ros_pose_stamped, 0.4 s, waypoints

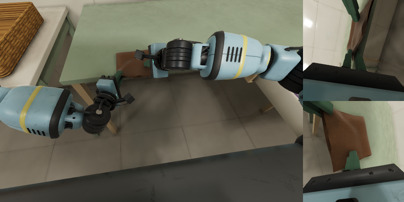R 623 -48 820, 67 35 -66, 70 0 72, 0. L 578 67 812, 94 -29 -17, -18 -1 -98, 12. Base. Head -8 58. Camera 216 -10 1179, 52 -7 -85, -14 -99 0
right_pose: {position: {x: 0.6225, y: -0.0480, z: 0.8196}, orientation: {x: 0.592, y: 0.691, z: 0.385, w: 0.154}}
right_gripper: {position: 0.0000}
left_pose: {position: {x: 0.5778, y: 0.0674, z: 0.8116}, orientation: {x: -0.472, y: 0.602, z: -0.530, w: 0.366}}
left_gripper: {position: 0.0125}
base: {forward: 0.0000, left: 0.0000, turn_left: 0.000}
head: {pan: -0.140, tilt: 1.014}

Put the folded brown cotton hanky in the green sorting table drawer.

right_pose: {position: {x: 0.6219, y: -0.0486, z: 0.8167}, orientation: {x: 0.593, y: 0.692, z: 0.382, w: 0.153}}
left_pose: {position: {x: 0.5778, y: 0.0678, z: 0.8061}, orientation: {x: -0.472, y: 0.602, z: -0.530, w: 0.366}}
left_gripper: {position: 0.0019}
base: {forward: 0.0000, left: -0.0001, turn_left: 0.000}
head: {pan: -0.139, tilt: 1.012}
